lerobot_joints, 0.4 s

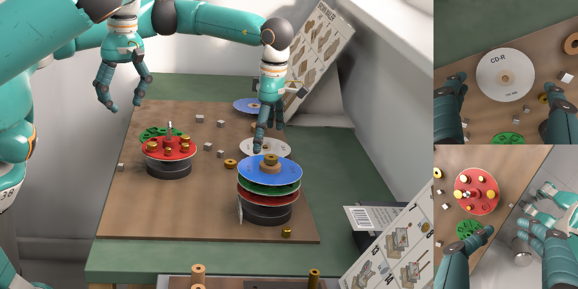R joints 154 21 -86 93 -57 79 60, 321 155 161, 0 0 -100, -77 -64 0, 39, tips 0 -29 146, 12 27 147, -12 28 147. L joints 115 64 -77 73 -83 91 -72, 626 263 61, 0 0 -100, -28 -96 0, 126, tips 0 76 145, 12 -74 147, -12 -74 146. Torso joints 352. Base. Camera 571 -882 567, -5 90 -43, 100 7 5
{"right_j1.pos": 154.0, "right_j2.pos": 21.2, "right_j3.pos": -86.2, "right_j4.pos": 93.4, "right_j5.pos": -56.6, "right_j6.pos": 78.8, "right_j7.pos": 60.5, "right_grip.pos": 31, "right_thumb_x.pos": 0.0, "right_thumb_y.pos": -28.8, "right_thumb_z.pos": 145.7, "right_index_x.pos": 11.5, "right_index_y.pos": 27.4, "right_index_z.pos": 147.0, "right_middle_x.pos": -11.5, "right_middle_y.pos": 27.5, "right_middle_z.pos": 146.8, "left_j1.pos": 114.6, "left_j2.pos": 63.8, "left_j3.pos": -77.3, "left_j4.pos": 72.6, "left_j5.pos": -82.8, "left_j6.pos": 90.5, "left_j7.pos": -71.9, "left_grip.pos": 100, "left_thumb_x.pos": 0.0, "left_thumb_y.pos": 75.6, "left_thumb_z.pos": 145.1, "left_index_x.pos": 11.5, "left_index_y.pos": -73.8, "left_index_z.pos": 146.5, "left_middle_x.pos": -11.5, "left_middle_y.pos": -74.3, "left_middle_z.pos": 146.3, "t1.pos": 352.3, "forward.pos": 0.0, "left.pos": 0.0, "turn_left.pos": 0.0}

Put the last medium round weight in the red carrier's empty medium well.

{"right_j1.pos": 154.8, "right_j2.pos": 22.1, "right_j3.pos": -86.0, "right_j4.pos": 93.2, "right_j5.pos": -55.6, "right_j6.pos": 79.5, "right_j7.pos": 62.7, "right_grip.pos": 31, "right_thumb_x.pos": 0.0, "right_thumb_y.pos": -28.9, "right_thumb_z.pos": 145.6, "right_index_x.pos": 11.5, "right_index_y.pos": 27.5, "right_index_z.pos": 147.0, "right_middle_x.pos": -11.5, "right_middle_y.pos": 27.6, "right_middle_z.pos": 146.8, "left_j1.pos": 114.6, "left_j2.pos": 63.8, "left_j3.pos": -77.3, "left_j4.pos": 72.6, "left_j5.pos": -82.8, "left_j6.pos": 90.5, "left_j7.pos": -71.9, "left_grip.pos": 100, "left_thumb_x.pos": 0.0, "left_thumb_y.pos": 75.5, "left_thumb_z.pos": 145.1, "left_index_x.pos": 11.5, "left_index_y.pos": -73.8, "left_index_z.pos": 146.1, "left_middle_x.pos": -11.5, "left_middle_y.pos": -73.8, "left_middle_z.pos": 146.1, "t1.pos": 352.3, "forward.pos": -0.1, "left.pos": 0.1, "turn_left.pos": 0.0}
